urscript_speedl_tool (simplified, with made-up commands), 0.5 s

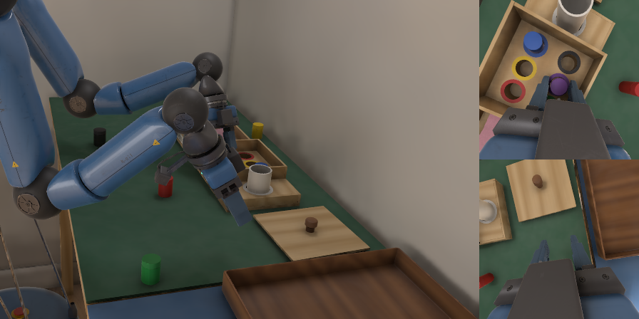R 47 474 870, 47 86 17, 34 1 -94, 45. L 17 520 1211, 28 89 -36, -79 0 -61, 40. Base. Camera 563, 4 39 92, 99 -11 0

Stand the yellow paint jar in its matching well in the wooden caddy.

right: speedl(in_tool([0.000, 0.000, 0.000, 0.00, 0.00, 0.00]), a=5)
right: rq_move(134)
left: speedl(in_tool([0.022, -0.001, -0.047, 0.00, 0.00, 0.00]), a=5)
left: rq_move(146)
set_base([0.000, 0.000, 0.000])
